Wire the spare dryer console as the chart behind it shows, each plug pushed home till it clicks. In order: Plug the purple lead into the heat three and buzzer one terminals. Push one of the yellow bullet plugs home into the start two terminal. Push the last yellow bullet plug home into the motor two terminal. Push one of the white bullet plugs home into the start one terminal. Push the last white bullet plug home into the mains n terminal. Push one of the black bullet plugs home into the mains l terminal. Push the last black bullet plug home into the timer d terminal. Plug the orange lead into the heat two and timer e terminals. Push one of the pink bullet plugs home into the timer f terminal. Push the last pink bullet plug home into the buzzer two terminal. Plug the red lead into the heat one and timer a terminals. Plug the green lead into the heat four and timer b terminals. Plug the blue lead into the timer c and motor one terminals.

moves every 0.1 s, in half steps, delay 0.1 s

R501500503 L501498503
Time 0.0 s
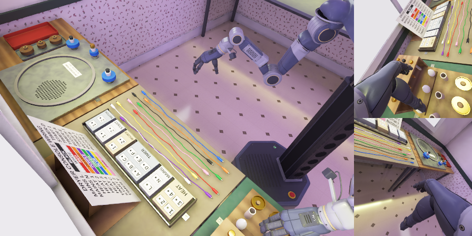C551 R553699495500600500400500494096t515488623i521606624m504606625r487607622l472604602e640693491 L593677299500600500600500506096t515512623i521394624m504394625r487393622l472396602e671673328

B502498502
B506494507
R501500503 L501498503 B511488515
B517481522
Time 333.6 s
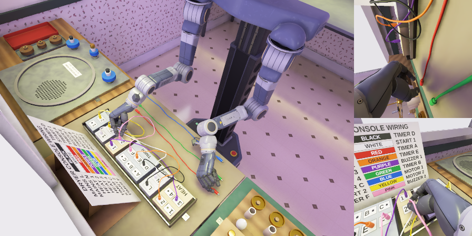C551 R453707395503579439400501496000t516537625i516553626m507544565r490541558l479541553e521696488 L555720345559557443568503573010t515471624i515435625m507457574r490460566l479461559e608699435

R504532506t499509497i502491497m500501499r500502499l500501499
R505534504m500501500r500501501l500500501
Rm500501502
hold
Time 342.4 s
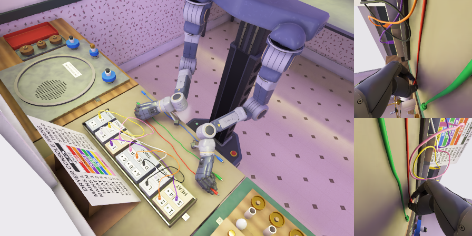C551 R468725442441557557429495430000t514538624i516559626m507544565r491541558l479541552e529700508 L555725345558557442568505573000t514461624i515441627m507456565r490459557l479460552e608700436

R503492503t502511496i502486495m500501499l500501499 L503492503m500499499r499498499l500499499
R502488501t501507498i501491497r500502499 L500488504t501490497i502513496
R503482499t501506498i500492497m500500501r500501501l500500501 L498482506t501493498i501510497m500500501r499499500
R505480498 L496478505i502510497r500500502l501500501
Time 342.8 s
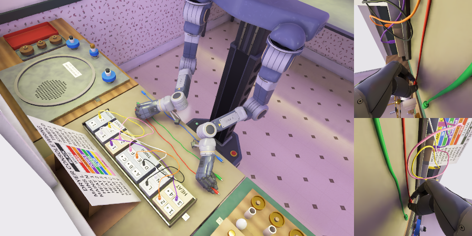C551 R468724442441557557429496430000t514537625i517558626m507545563r490542556l478542551e529700508 L555724345559557443568504574000t514462624i516442627m507455563r490457556l478458551e608700436

R504486500m500499502r500499502 L497486503t502491498m500501502l501501502
R502494501t501508498i501493498l501499501 Lm500500502
hold
hold
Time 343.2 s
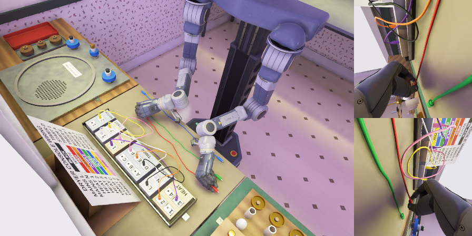C551 R468721441441557557429496430000t514537625i516558626m507544565r490542558l478541552e528699508 L554721346559558443568504573000t514463625i516442627m507456564r490457558l479459552e608700435

R501488496496498494500i501492498m500500501 L500490500505500504500t501490497r500501501
R500474489490496487500t501508497i501491497 L497478497513502512500
R501456481481496482500m499500500 L494462493518502520500t501489497r499500500
R502440473477494476500m500500499 L492450493523502524500i501511497r500499499
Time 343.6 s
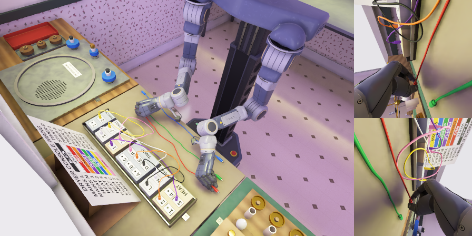C551 R469719440443562554430497429000t514537625i516559626m507544566r490542558l479541553e528699507 L554719345556562445568503573000t514463625i516442627m507455565r490458558l479459553e607700435

R501432466476492473500 L488446491524504525500
R499434459476492473500 L484444487524506525500
R502440451479494472500 L480446485526504526500
R503448445479494472500 L476448484526504526500
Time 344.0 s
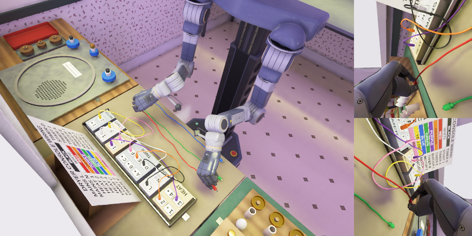C551 R469705432455580538433498426000t514537624i516558626m507544565r490542558l479541553e524699500 L550709343541580457570503572000t514463625i516442627m507455565r490457558l479459553e603699428

R501456438477494471500 L473452481526504526500e472484431
R502466436477494471500 L470458479527504524500
R503474432477494471500 L466464478527504524500
R502482430477494471500 L462468476526504526500
